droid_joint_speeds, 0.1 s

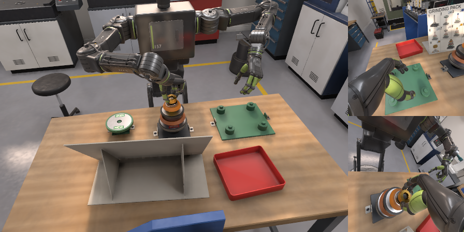R joints 90 20 -80 74 125 -94 -80, 446 -22 196, 0 1 -100, -74 67 1, 32, tips 12 25 124, 24 70 125, 5 72 125, -10 43 56, -22 42 51. L joints 74 100 -79 134 80 -40 54, 372 295 160, 4 -47 -88, -100 -10 1, 62, tips 15 -8 125, 24 -85 125, 6 -85 125, -10 -40 66, -21 -39 60. Torso joints 463. Base. Camera 1166 -71 723, -75 6 -66, 12 99 -4

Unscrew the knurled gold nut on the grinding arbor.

[0.33, -0.67, -0.67, -0.76, 0.19, -0.89, -2.04, 0.83, 0.016, 0.010, -0.001, 0.000, 0.000, 0.000, 0.007, -0.016, 0.000, 0.000, 0.000, 0.000, 0.000, 0.000, 0.000, -0.04, 0.00, -0.06, 0.01, -0.09, 0.07, 0.04, 0.36, 0.000, 0.000, 0.000, 0.000, 0.000, 0.000, 0.000, 0.000, 0.000, 0.000, 0.000, 0.000, 0.000, 0.000, 0.000, 0.024, 0.000, 0.000, 0.00]
